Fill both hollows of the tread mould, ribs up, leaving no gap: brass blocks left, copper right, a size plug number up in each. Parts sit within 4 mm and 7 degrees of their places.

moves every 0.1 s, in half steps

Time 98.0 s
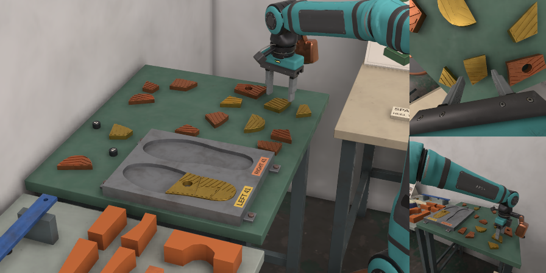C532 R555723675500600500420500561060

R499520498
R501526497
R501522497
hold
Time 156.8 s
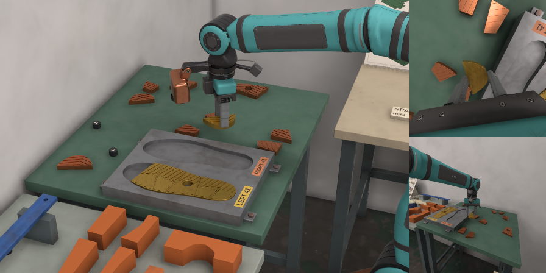C532 R512714626501600500515500401045

R415482428501612502500
R416484426501612502500
R416488426501612502500
R417488427499614503500
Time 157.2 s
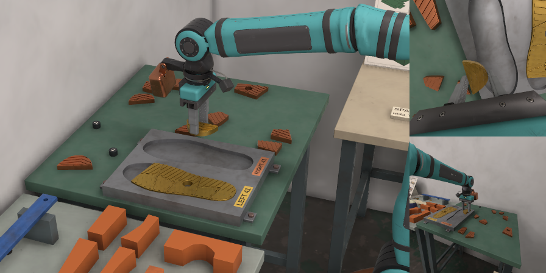C532 R498712614500600501452501412045

R415490428499614503500
R415490428498612501500
R415492428500612500500
R415492428500612500500
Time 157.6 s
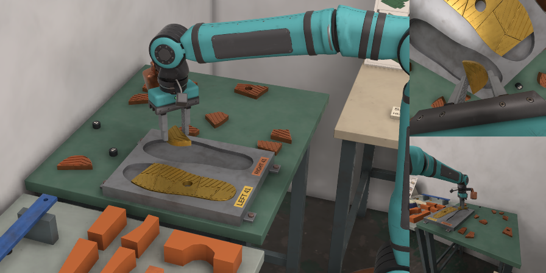C532 R484711602500600500409500458045

R417494427500614500500
R417498427500612500500
R417500429500610500500
R426504437500600500500
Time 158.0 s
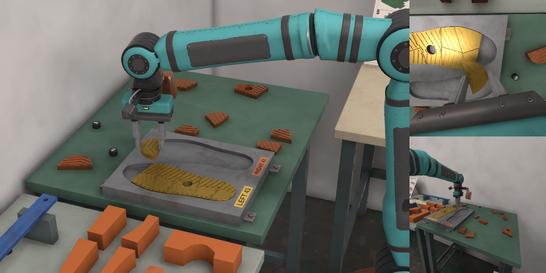C532 R470712590500600501402500520045

R437508446499586503500
R457518463499560503500
R476528478498536501500
R491528490
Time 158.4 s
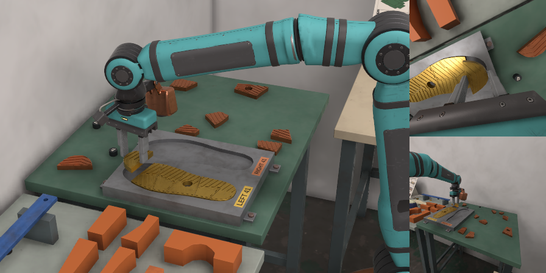C532 R463715584500600500414500552045

R499522496
R502512499
hold
hold
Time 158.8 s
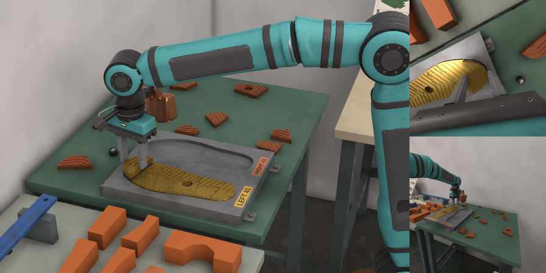C532 R462718584500600500415500553045

hold
hold
hold
R503494503
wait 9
R502498499
R502504499
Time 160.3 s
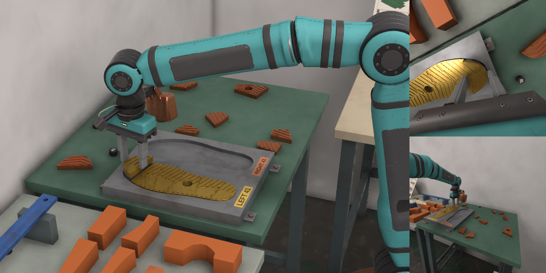C532 R463718584500600500415500553045

R502508499
R503510501
R503508501
R501506502
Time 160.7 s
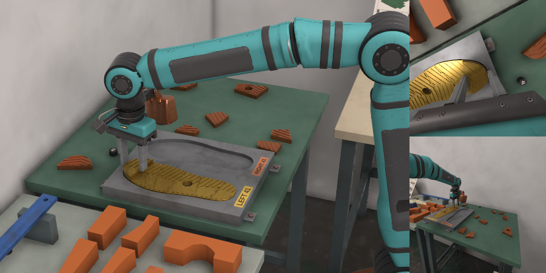C532 R463720584500600500415500553045

R501504502
hold
hold
hold
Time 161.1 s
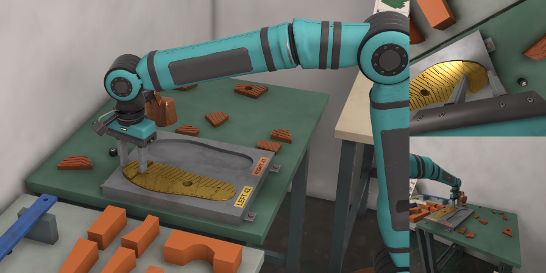C532 R462721584500600500415500553045

R502498499501500502510
R502498499501500502507
hold
R503498501
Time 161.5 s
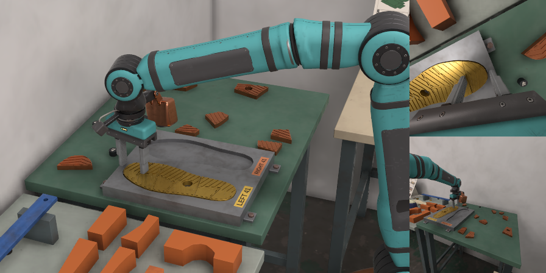C532 R462721584500600500415500553052

R503496501
R503490501
R503480501
R498472507500502500500
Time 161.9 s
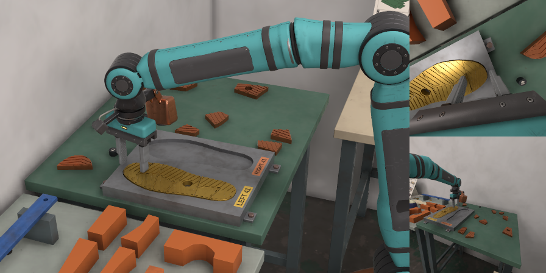C532 R462720584500600500415500553052

R493464517
R479464540500506500500
R464466566500510500482
R446478596500514500500
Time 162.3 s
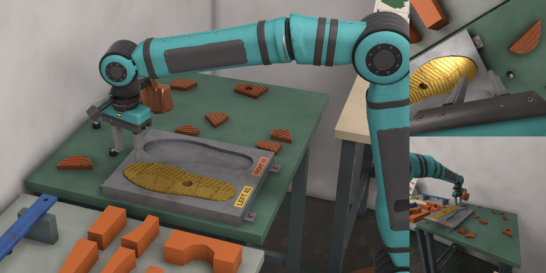C532 R458715591500600500417500556037

R435490614500518500500
R437508614500516500500
R447522598500514500500
R466534565500510500500
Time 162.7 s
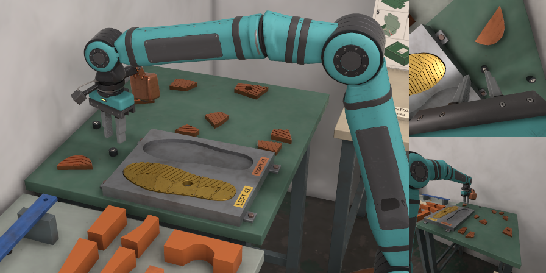C532 R448716609500600500422501563034

R482540535
R493536513
R499526503
R502514499
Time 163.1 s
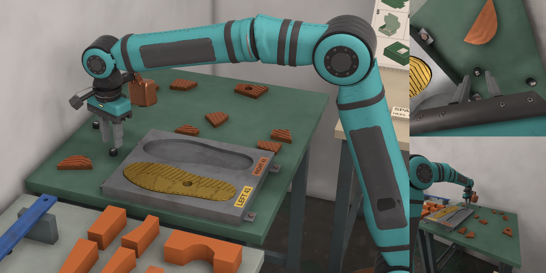C532 R446722612500600500423500564034

hold
hold
hold
R502508499501498502500
R502518499501496502500
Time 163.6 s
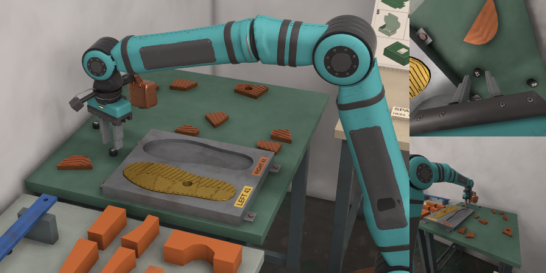C532 R446723612500600500423500564034

R502524499
R503520501500496500500
R503512501
R503504501500498500466
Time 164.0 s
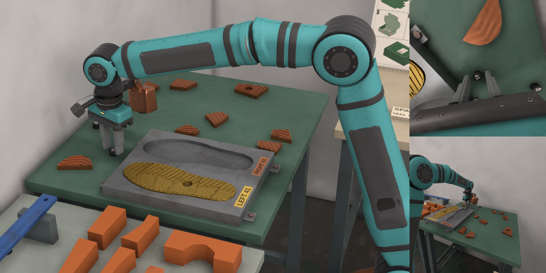C532 R446727612500600500422500562034

hold
R502498499
hold
R504496499
R505484496
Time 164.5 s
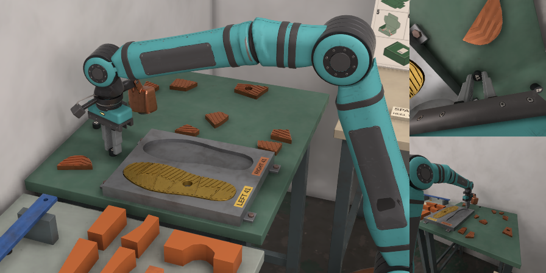C532 R446727612500600500422500562020

R510468493
R523448480
R544436465
R570432443500498500500
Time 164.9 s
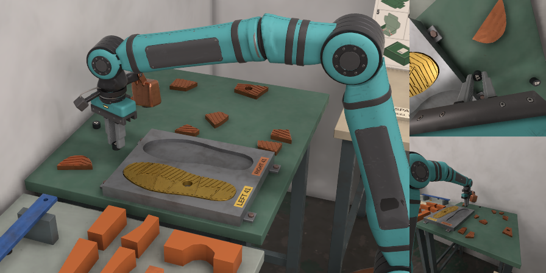C532 R450719608500600500422500562020

R589438424500496500500
R604448411
R611462405499496498500
R615472404499496498500
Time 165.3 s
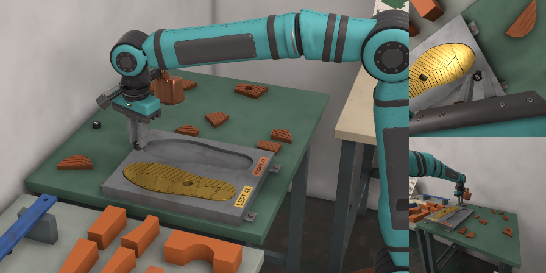C532 R467711594500600501420499561020

R616482401499494498500
R616490401
R614498402498496501500
R602508412498496501500
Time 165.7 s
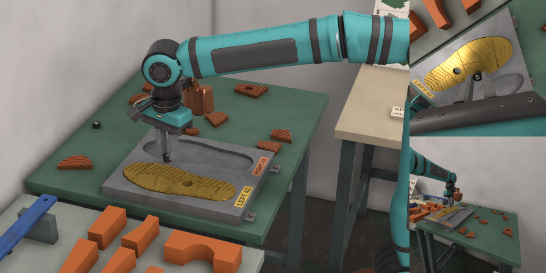C532 R485710578499600501419499559020

R586518427
R559530452499496498500
R532536475499498498500
R514534491
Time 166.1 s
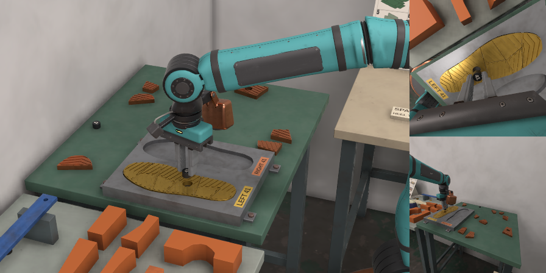C532 R494714570500600500418500557020

R505526496
hold
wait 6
R503498501
R501500502
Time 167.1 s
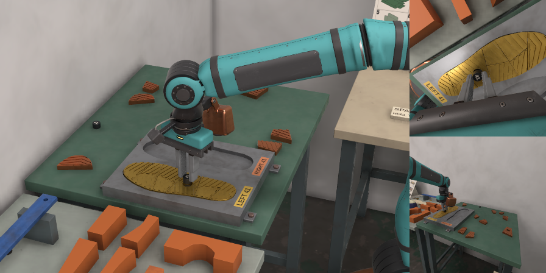C532 R495718570500600500418500557020

R501502502
R501506502
R502508499
R502510499
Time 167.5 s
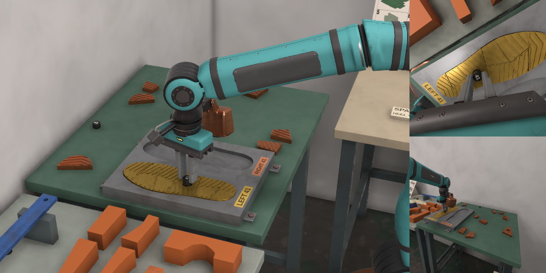C532 R494719570500600500418500557020

R502510499
R503510501
R503508501
hold
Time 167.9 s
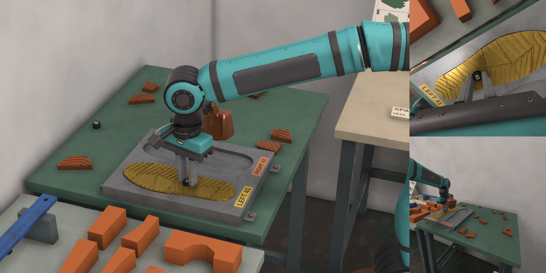C532 R495721570500600500418500557020

hold
hold
R502498499500500500510
R502498499500500500507
hold
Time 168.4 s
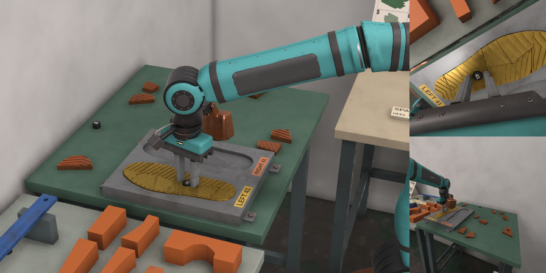C532 R495721570500600500418500557027

hold
R502496499
R502490499
R501482502
R498476513498502501500
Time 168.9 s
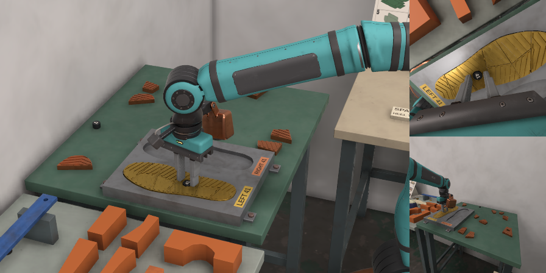C532 R494720570500600500418500557027

R494472527499506503500
R484472555497512503500
R476474583495518506524
R463478616494522506500
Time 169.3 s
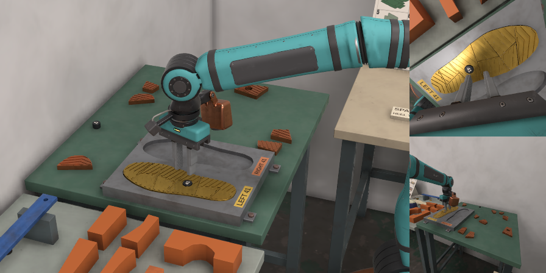C532 R493717575499600499420500560027

R455480640492528507500
R453484653492530509500
R451488660492532509500
R451492660495532510500
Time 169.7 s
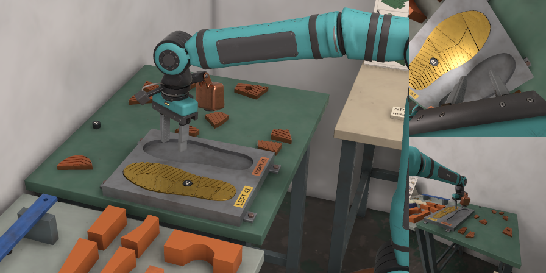C532 R485714597495600494430500572051

R449494660494532508500
R449496660497532509500
R449498660497532509500
R451500660497532509500
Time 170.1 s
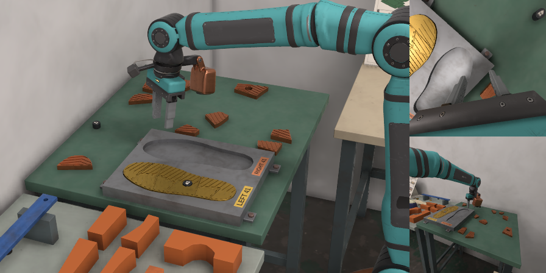C532 R476713626488599492446500584051

R449502660497532509500
R449502660498534507500
R449504660498534507500
R449506658499532504500
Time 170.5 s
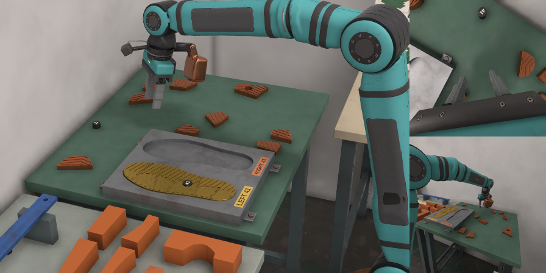C532 R467714653483598492463501593051

R450510656501532504500
R454514642501528504500
R462518619501524502500
R475526581501518502500
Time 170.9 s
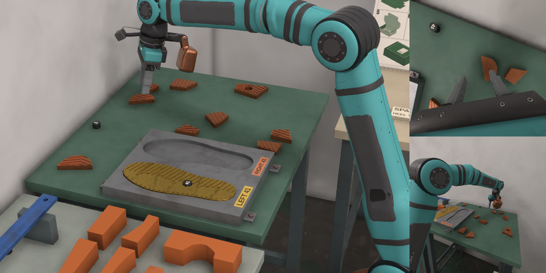C532 R460716674480598495477501597051

R485532545
R495530518
R499524504
R500514500
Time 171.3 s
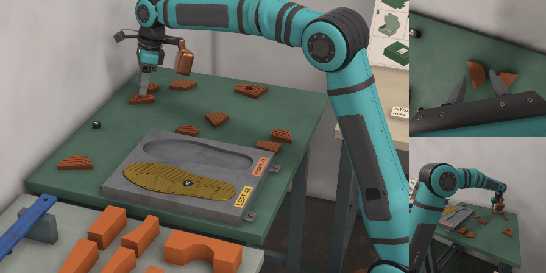C532 R457722683479598496483501598051

hold
hold
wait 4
R501496496
R500496494
